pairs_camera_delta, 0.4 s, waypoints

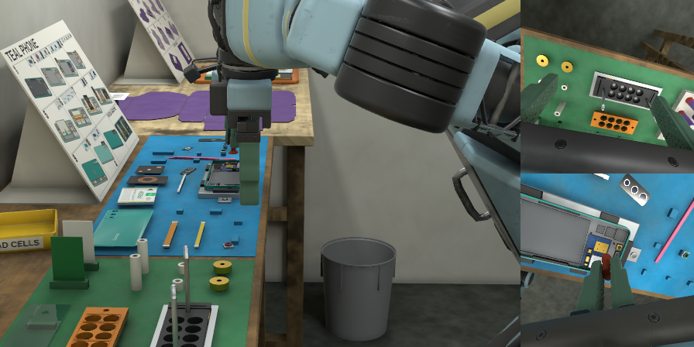R -50 -64 1593, -5 92 40, -49 -37 79, 9. L -12 5 988, 0 95 30, 0 30 -95, 110. Base. Camera 477, 0 -96 -29

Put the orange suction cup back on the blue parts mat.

R: position x=-3 y=+42 z=-146 rotation rx=-5.5 ry=-8.1 rz=-6.1 grip=-9 | L: position x=+0 y=+0 z=+0 | base forward=+0 left=+0 turn_left=+0.0
